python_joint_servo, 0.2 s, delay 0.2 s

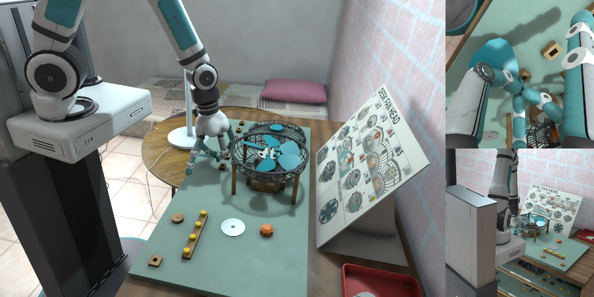R joints -34 19 137 -15 15 49, 392 205 61, 17 3 -99, 99 -1 17, 6, tips 0 -10 132, 95 -31 143, 7 9 133, -7 9 132, -111 -36 130. Torso joints 674. Base. Camera 731 -505 567, -35 78 -52, 91 41 0
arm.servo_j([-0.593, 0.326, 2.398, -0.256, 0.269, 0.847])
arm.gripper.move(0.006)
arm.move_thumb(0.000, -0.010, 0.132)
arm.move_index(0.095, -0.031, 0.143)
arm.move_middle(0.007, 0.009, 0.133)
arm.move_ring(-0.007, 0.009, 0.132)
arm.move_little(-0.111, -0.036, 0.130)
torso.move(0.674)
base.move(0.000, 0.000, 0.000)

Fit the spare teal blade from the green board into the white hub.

arm.servo_j([-0.605, 0.261, 2.429, -0.234, 0.303, 0.835])
arm.gripper.move(0.000)
arm.move_thumb(0.000, -0.007, 0.128)
arm.move_index(0.098, -0.032, 0.140)
arm.move_middle(0.004, 0.005, 0.129)
arm.move_ring(-0.004, 0.006, 0.130)
